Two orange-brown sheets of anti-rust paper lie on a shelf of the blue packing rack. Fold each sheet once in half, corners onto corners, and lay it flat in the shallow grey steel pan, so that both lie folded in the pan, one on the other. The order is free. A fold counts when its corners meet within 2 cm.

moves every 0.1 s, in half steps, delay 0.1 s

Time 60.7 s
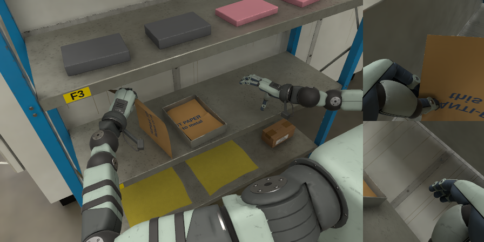C544 R555669456445575536441434548080t512476595i518602596m503603597r490604594e665641409 L457633419507551586466582454000t513469605i518458605m503461606r490462602e462623299

L527492548504530508500
L539494549502526508500
L551500545500518508500
L559504543498510506500
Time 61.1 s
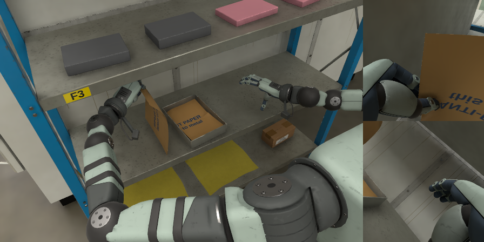C544 R555669456445575536441434548080t512476595i518602596m503603597r490604594e665641409 L465632429521550584453581464000t512469605i518458605m503461606r490462602e462624314

L565508541496506506500
L569512541496502506500e510512538
L571520541496500506500
L573522541496500506500
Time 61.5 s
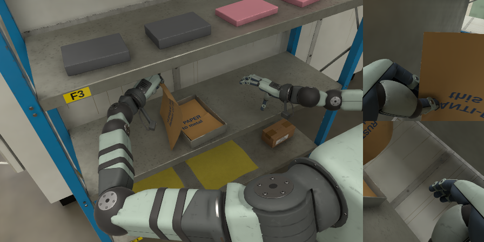C544 R555669456445575536441434548080t512476595i518602596m503603597r490604594e665641409 L482636440521554582449577462000t512469605i518458605m503461606r490462602e464626321

L571518541498500506500
L575514541498500506500
L575512541498500506500e519514546
L572510539498500504500e523516546
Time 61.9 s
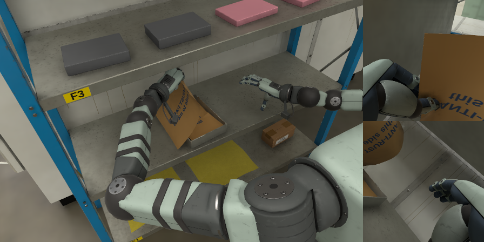C544 R555669456445575536441434548080t512476595i518602596m503603597r490604594e665641409 L496639448519556581446574461000t512469605i518458605m503461606r490462602e467628331

L568514537498500504500e525516546
L560510533498498504500
L558512531498500504500
L554510529498500504500
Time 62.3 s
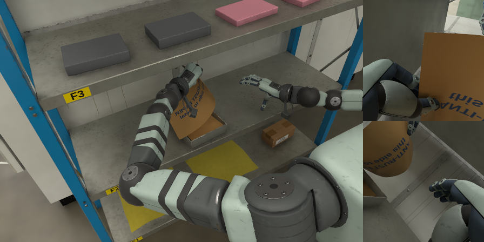C544 R556669456445575536441434548080t512476595i518602596m503603597r490604594e666641409 L509642456517558580444572460000t512469605i518458605m503461606r490462602e472630340

L532508516
hold
L500498498
hold
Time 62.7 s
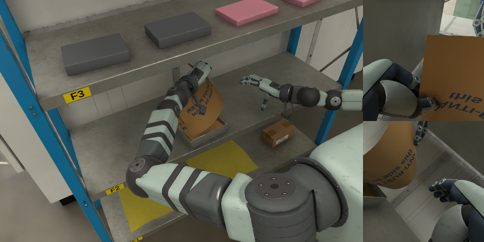C544 R556669456445575536441434548080t512476595i518602596m503603597r490604594e666641409 L513644458516559579443571459000t512469605i518458605m503461606r490462602e474631343

L500498498
hold
L500496496
L500488492498502498500
L498480488496506494500
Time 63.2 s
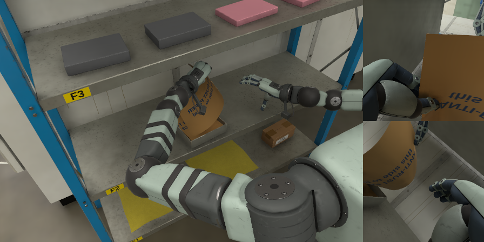C544 R556669456445575536442434548080t512476595i518602596m503603597r490604594e666641409 L514643458517559579443571459000t512469605i518458605m503461606r490462602e474630342

L496476486494506492500
L498476484492506494500
L498476484494506494500
L498478486494506494500
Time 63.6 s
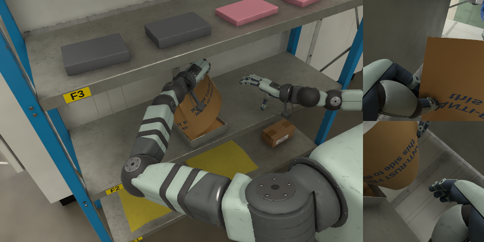C544 R556669456445575536442434548080t512476595i518602596m503603597r490604594e666641409 L513638455524562575445572458000t512469605i518458605m503461606r490462602e472627341

L498486492496504496500
L500494496
hold
hold
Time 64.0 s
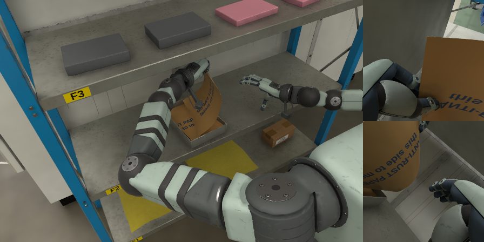C544 R556669456445575536441434548080t512476595i518602596m503603597r490604594e666641409 L513636454526562573446573458000t512469605i518458605m503461606r490462602e471626341

hold
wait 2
L500506504508494506500
L498516508512490510500
L498526506510490510500
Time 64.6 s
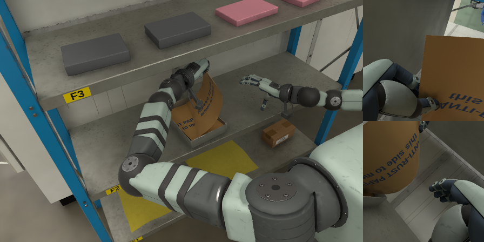C544 R556669456445575536442434548080t512476595i518602596m503603597r490604594e666641409 L513637455523561576445572459000t512469605i518458605m503461606r490462602e471627341

L496530504506494510500e508522500
L494540502500496510500
L490550500496498510500
L490556498496500510500
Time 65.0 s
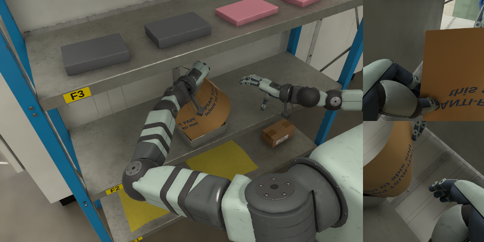C544 R556669456445575536442434548080t512476595i518602596m503603597r490604594e666641409 L511645456515560578441569458000t512469605i518458605m503461606r490462602e473631340

L490552496496500508500
L494532496496500504500
hold
hold
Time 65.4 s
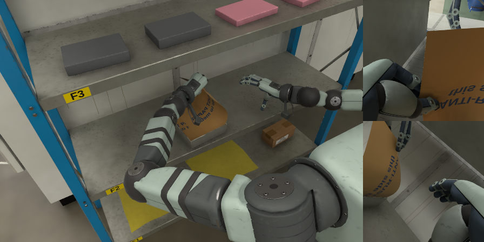C544 R556669456445575536441434548080t512476595i518602596m503603597r490604594e666641409 L509655456512563577438565456000t512469605i518458605m503461606r490462602e473632340

hold
hold
hold
L490530492500500502500
R494498500498500498500 L478562486498500504500
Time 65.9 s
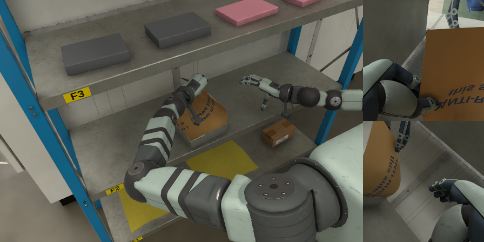C544 R556669456445575536442434548080t512476595i518602596m503603597r490604594e666641409 L509657455512563577438565456000t512469605i518458605m503461606r490462602e473632340

R468500504488502494500 L470574484500500502500e510532490
R438502507478506488500 L470570484e512536490
R426502507476508484500 L470564482502500496500
R424500507474508482500 L468560480504500492500
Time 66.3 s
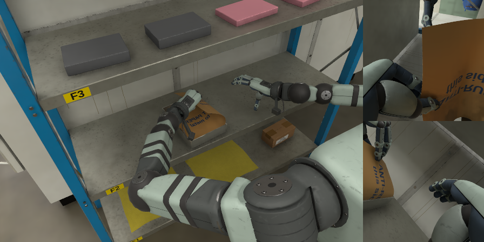C544 R545670457452583527439446557080t512476595i518602596m503603597r490604594e654642415 L502672452512563577438565456000t512469605i518458605m503461606r490462602e475639337

R426502509474506482500e400494535 L466552478508500486500
R426502509474506484500e392492527 L464546478510500484500
R426502509474508484500e386486521 L462534478506500490500
R430500507476508484500e388480515 L466522478504500494500
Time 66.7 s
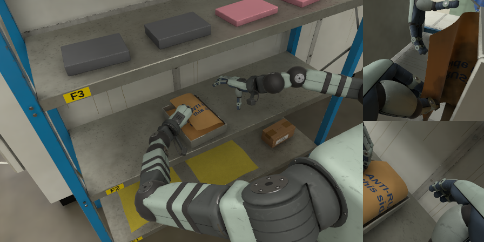C544 R529671459465593513437466570080t512476595i518602596m503603597r490604594e632640421 L495682447518558580444572460000t512469605i518458605m503461606r490462602e478645335

R456500501484504488500 L480510486
L494502494
hold
R504498500
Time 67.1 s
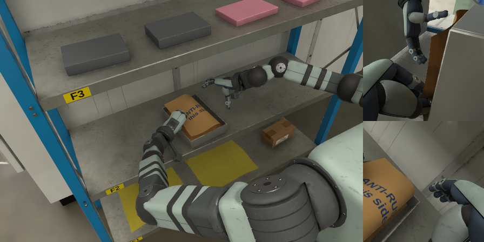C544 R523672459470595507436475573080t512476595i518602596m503603597r490604594e623638422 L492684445518557580445574461000t512469605i518458605m503461606r490462602e478646335

hold
hold
hold
R504498498
hold
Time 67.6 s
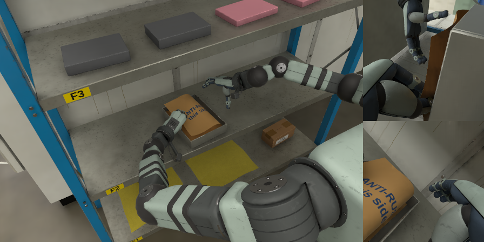C544 R524672459470595507436475573080t512476595i518602596m503603597r490604594e623638422 L492684445518557580445574461000t512469605i518458605m503461606r490462602e478646335

hold
hold
R468504498488502496500 L502498496
R438510497478504490500
R436524493476504488500 L498500496
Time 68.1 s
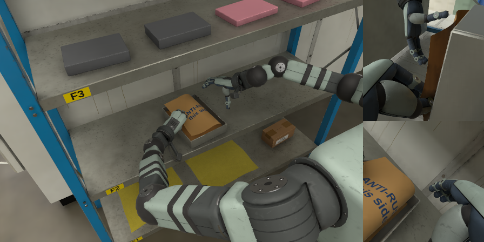C544 R517673459473596499437483576080t512476595i518602596m503603597r490604594e613635422 L492684445518557580445574461000t512469605i518458605m503461606r490462602e478646334

R454538491476504488500
R476544494484502492500
R492544498492502496500e470510484
R502546500496502498500 L502496498t500497498i500500499m500498499r499496500
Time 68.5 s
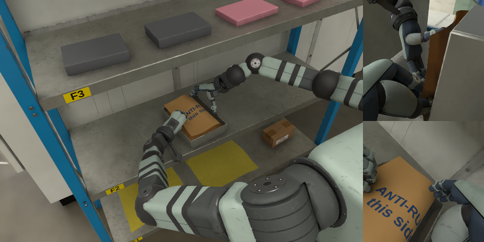C544 R511681458479597488437496578080t512476595i518602596m503603597r490604594e601633418 L492684445518557580445574461000t512469605i518458605m503461606r490462602e478646334

R502544498496500500500 L502494498t500503499i500492500m500490499r500491500
R502534498 L502490500t500507499i500487501m500485499r499485500
R502526498 L502490500t500509500i500488500r500489500
R502520498 L502488498t500506500m501492500r500492500
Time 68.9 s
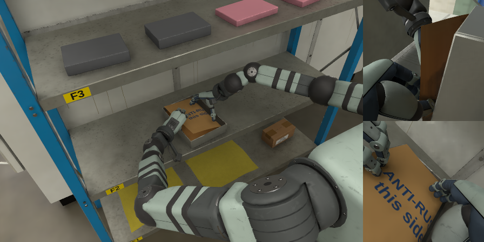C544 R511690458480597486438498578080t512476595i518602596m503603597r490604594e599636417 L492683445518557580445574461014t512474604i518447606m503448605r489449602e477645334

R502518498 L500488496r501495500
R502518500 L492482488i500499500
R502518500 L480474476r500498500
R502516498 L466470462
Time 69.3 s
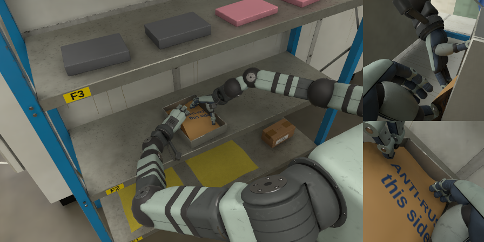C544 R510695458480597486438498578080t512476595i518602596m503603597r490604594e599637416 L490679442518557580445574461019t512477604i518445605m504445605r490444602e474643330

R504512498 L465474456
R504514498t501499500 L476484470
R504518498
Rt501499500r499500500 L502500500
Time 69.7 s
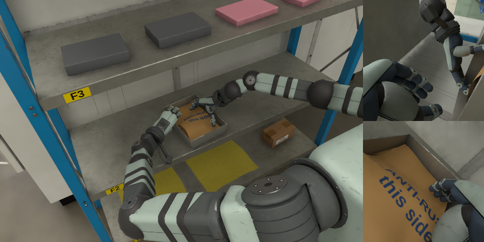C544 R510695458479597487438497578080t512476595i518602596m504603597r490604594e598637415 L484675436518556581445574461019t512477604i518445605m504445605r489444602e471641324

Rt501500500r499500500
hold
hold
Rm499501500r498501500
hold
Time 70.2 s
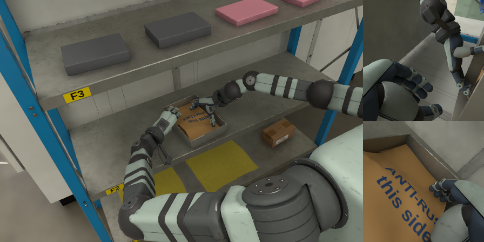C544 R510695458479597487438497578080t514475595i518602596m504603597r490603594e598637415 L484676436518557580445574461019t512477604i518445605m504445605r489444602e471641325

Rt499501500 L500500502
hold
Rt499501501
hold
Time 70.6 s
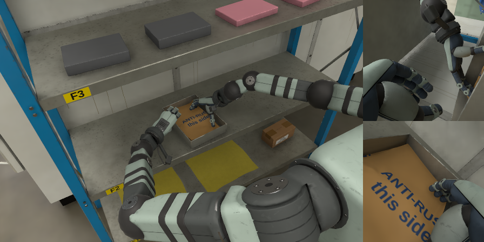C544 R510696458479597487438497578080t513475594i518602596m503604596r490603594e598637415 L484676436518556580445574461019t512477604i518445605m504445605r489444602e471641325

Ri499498501m500499500r499498502
Rt499505503i499495503m500497501r500494504
Rt500507504i500494503m500497502r500493505
Rt499501500i500499500m500499501
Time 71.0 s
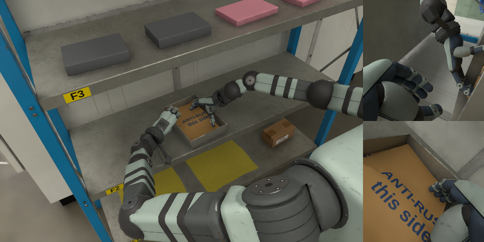C544 R510695458479597487438497578080t513475595i517599598m504603597r490603595e598637415 L484676436518556580445574461019t512477604i518445605m504445605r489444602e471641325

R506518494498500498500r499493504
Ri500502499
hold
R504510496 L498498494498496498500t500503500i500497500m500497500r500497500
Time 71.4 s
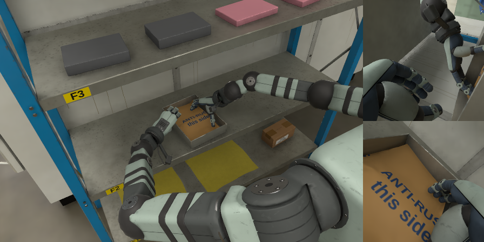C544 R510695458479597488438496578080t513475595i518599598m504603597r490603595e599637415 L484676436518557580445574461019t512477604i518445605m504445605r489444602e471641325

R504492496 L492494476494484490500t500506500i500493500m500493500r500494500
R504472496 L489490460490474484500t500510500i500490500m500490500r500491500e489506436
R504452496 L487486452488472484500t500511500i500489500m500489500r500489500e489500432
R504444498498498500500t501504503i500497502m500498501 L487484452488472484500t500512500i500489500m500489500r500489500e491494436
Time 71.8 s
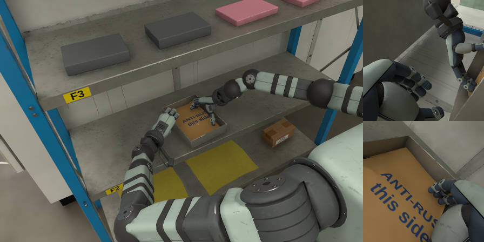C544 R510692458480597487438498578080t512476595i518599598m504602597r489597598e600635417 L482675431512560579457575450035t512484604i518437605m504437605r489437602e468641313

R508454502498492500500t501514507i500491504m500495502 L489484454488470484500t500512500i500489500m500489500r500489500
R508470502498490500500t502527509i500484505m500491503 L489488456488470484500t500512500i500489500m500489500r500489500
R506480502500494500500t500499500i500501500m500499501r500498501 L487488456488472482500t500511500i500489500m500489500r500489500
R502488500t500494498i500503500m500499502r500494503e494500498 L487488454488472482500t500511500i500489500m500489500r500490500
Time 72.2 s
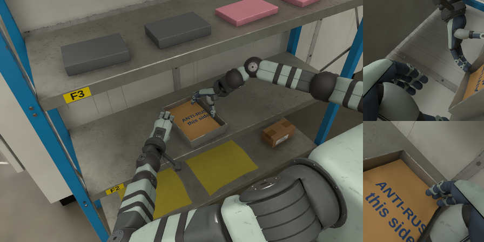C544 R511683458481597485434499575080t513493603i518588602m504596600r489596599e600631419 L479672421503566575479574436063t512498605i518423605m504423605r489423603e467637301

Rt499493499i500502502m500497504r500491503 L487488454488472484500t500511499m500489500r500492500
Rt500504502i500494504m500492505r500490502 L487488456488472484500t501510497i500491497m500489498r500489498
Rt500509504i500490504m500489504r500490501 L487486456490472484500t501511495i500490495m500489496r500488495
R504504500t500510503i500489502m500489502r500490500 L490488462490476486500t499511494i500486492m500489494r500488494
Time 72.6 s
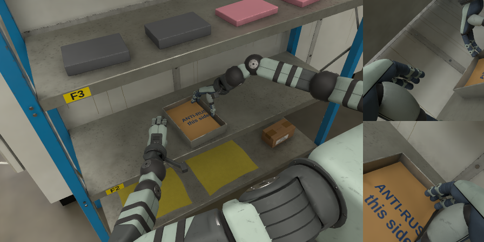C544 R511683458481597485434499575080t513489603i518588605m504590605r489584602e600632418 L474669409496573568507568427081t513513602i518410604m504407604r489408601e465631292

R504510498t500510502i500490501m500489501r500490500 L496494480494486494500t500511494i500487492m500489493r501492495
R502516498t500508501i500491500m500490500r500489500 L500498494t500511492i500487490m500489492r500489493
R502520500t500506500i500491500m500489500r500494500 L502500500500500500500t500511491i500490492m500490492r500491493
R502524498t500507500i500496500m500490500r500496500 Li500491492m500492494r500492494
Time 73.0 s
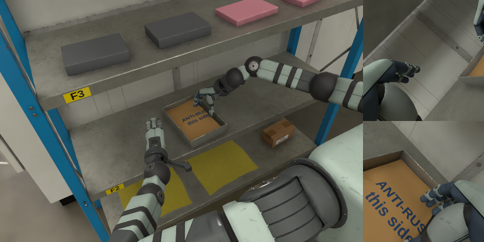C544 R512686459481597485434499575063t513500605i518575606m504576605r489572602e600633418 L474669407494575566513566426081t513527593i518396595m504394594r489395592e465629290

R502528498t500508500i500496500m500495500r500498500 Li500494494m500496496r500494495
R502526500t500503500i500498500m500499500
R502522498t501517499i500489499m500495499r500496500
R502518498t500499500i500499500m500498500r500499500
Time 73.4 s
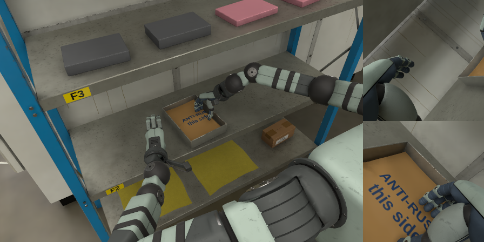C544 R512691459481597485434499575052t513506605i517571606m504571605r489570602e599635417 L474669407495575566513566426081t512531589i518390590m503390591r489389588e465629290

R502516498t500501500i501500500
R502516498t500508499i500494500m500496500r500498500
R504520498t501520496i500487498m500494499r500495501
R506522498t501517497r500493501
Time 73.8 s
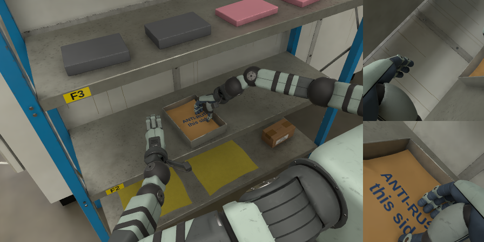C544 R511693459480597486434497575041t513512605i518564605m504567605r490567601e599636416 L474669407494575566513566426081t512531589i518390589m503390591r489389588e465630290

R506522496t500509498i500495499m500495500r500492501
Rt499499500m499496500r499491501
Rt499496501i500500501r499493501
Rt499496502r499500500
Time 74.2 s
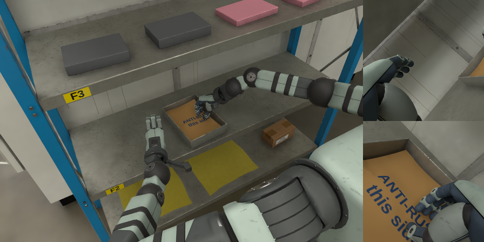C544 R510693459479597487434496575022t513524603i518557604m503561604r490562602e599636416 L474669407495575566513566426081t512531589i518390589m503390591r489389588e465630290

Ri500500501r499500500
Rt500497501m500498501
Rr500501501
hold
hold
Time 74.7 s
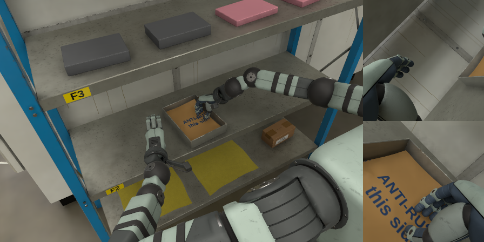C544 R511693459479597487434496575024t513522604i518557605m503561605r490563601e599636416 L474669407495575566513566426081t512531589i518390589m503390591r489389588e465630290

hold
R508496494
R510468494t499497501i500501500m500498501r499502501
R506438498t499485502i500514500m500511500r499512500e504480510
R508420500t499465497i500537495m500535495r500529496e508476512
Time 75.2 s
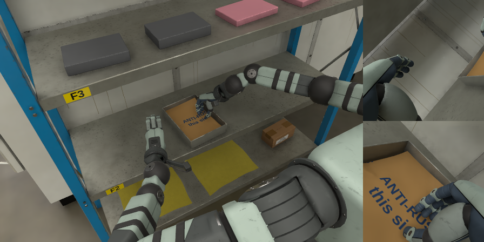C544 R511687459481597485434498575032t513517605i518560605m503562606r489567602e600634418 L474669407495575566513566426081t512531589i518390589m503390591r489389588e465630290

R524426500510500506500t498455487i500545488m500543489r500539489e540494519
R542438503522502510500t500464485i500537485m500536486r500533486e574514521
R554456501528502514500t500480487i500520488r500520489e592526515
R558468499528502516500t501492493m500509494e596528507
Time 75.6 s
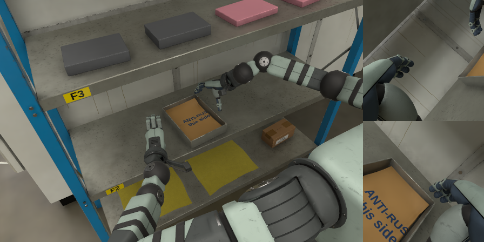C544 R520673459473596501436481574080t512471591i518608591m503609592r489609589e614635422 L474669407495575566513566426081t512531589i518390589m503390591r489389588e465630290

R562482497528500516500t501497496e598528497
R568488495528498516500i500501499e604524491
R574492493528496516500e608520485
R578494491528494518500e608514477
